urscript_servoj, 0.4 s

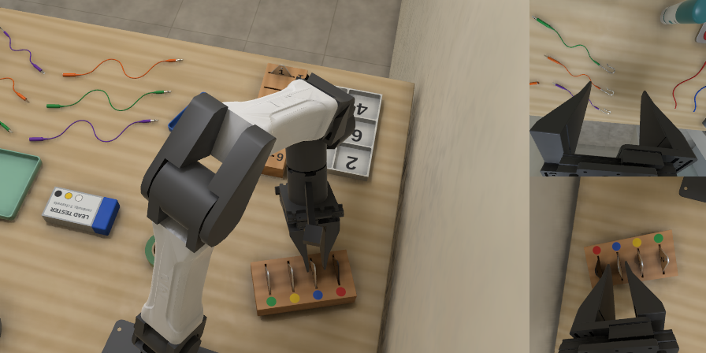R joints -19 19 106 76 111 -42, 249 -460 68, -44 -22 -87, -45 89 0, 22. L joints 0 25 76 79 89 0, 397 296 113, -1 -2 -100, 0 100 -2, 75. Camera -87 -493 890, 47 16 -87, 32 -95 0
servoj([-0.3389, 0.3367, 1.8437, 1.3333, 1.9359, -0.7416]) # right
rq_move(180) # right
servoj([-0.0002, 0.4321, 1.3305, 1.3860, 1.5460, -0.0037]) # left
rq_move(0) # left

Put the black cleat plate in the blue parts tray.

servoj([-0.4951, 0.2231, 1.8054, 1.2638, 1.7639, -0.9474]) # right
